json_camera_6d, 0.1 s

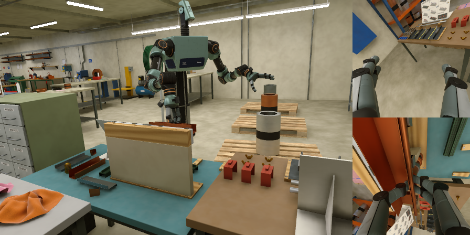R -10 36 1162, 14 99 -10, 54 1 84, 0, tips 0 -7 144, 12 7 145, -12 8 145. L 595 -231 1616, 41 55 -73, -81 59 -1, 126, tips 0 75 145, 12 -74 147, -12 -74 147. Base. Camera 614, -6 -97 -23
{"right": {"position": [-0.010, 0.036, 1.162], "rotation": [-0.828, 0.172, 0.534, 0.543, 0.010, 0.839], "gripper": 0.000, "thumb": [0.000, -0.007, 0.144], "index": [0.012, 0.007, 0.145], "middle": [-0.012, 0.008, 0.145]}, "left": {"position": [0.595, -0.231, 1.616], "rotation": [-0.424, -0.596, -0.682, -0.810, 0.587, -0.010], "gripper": 0.126, "thumb": [0.000, 0.075, 0.145], "index": [0.012, -0.074, 0.147], "middle": [-0.012, -0.074, 0.147]}, "base": [0.000, 0.000, 0.000]}

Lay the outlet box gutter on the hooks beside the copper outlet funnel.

{"right": {"position": [-0.009, 0.038, 1.163], "rotation": [-0.828, 0.172, 0.533, 0.543, 0.011, 0.840], "gripper": 0.000, "thumb": [0.000, 0.013, 0.132], "index": [0.012, -0.012, 0.136], "middle": [-0.012, -0.007, 0.139]}, "left": {"position": [0.595, -0.231, 1.616], "rotation": [-0.423, -0.597, -0.682, -0.810, 0.587, -0.010], "gripper": 0.126, "thumb": [0.000, 0.075, 0.145], "index": [0.012, -0.074, 0.147], "middle": [-0.012, -0.074, 0.147]}, "base": [0.000, 0.000, 0.000]}
